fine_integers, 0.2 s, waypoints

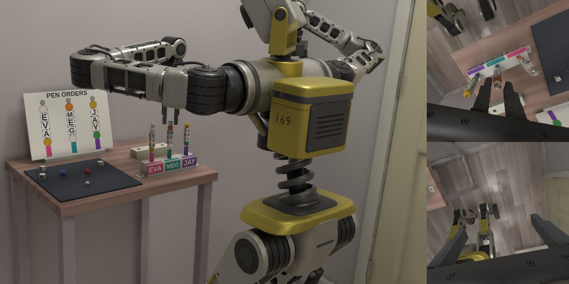R 278 -275 271, 0 0 -100, 0 -100 0, 110. L 373 95 153, 0 0 -100, 57 82 0, 21. Base. Camera -796 860 501, 75 -60 -28, -61 -79 6
27771,-27528,27123,-31410,7,12,11000,37286,9474,15305,-9429,-29966,-47,2141,0,0,0

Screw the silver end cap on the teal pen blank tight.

27765,-27530,27110,-31412,1,15,11000,37319,9409,15330,-2172,-31332,-45,2141,-1,0,1
